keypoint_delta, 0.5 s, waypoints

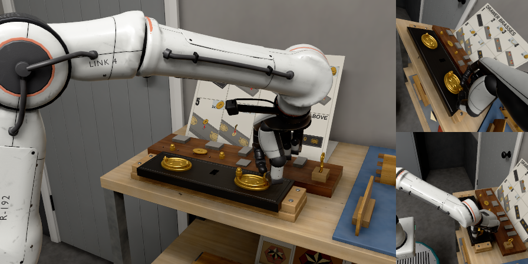R 138 410 753, 0 100 0, -3 0 100, 5, tips 21 47 154, 30 84 157, 9 63 102, -14 59 91, -30 57 82. Base. Camera 471, -1 37 93, 100 3 0

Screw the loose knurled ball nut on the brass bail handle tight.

R501499499498501506498500496t496512499i504489498m500500500r500500499l500500500 B500500500
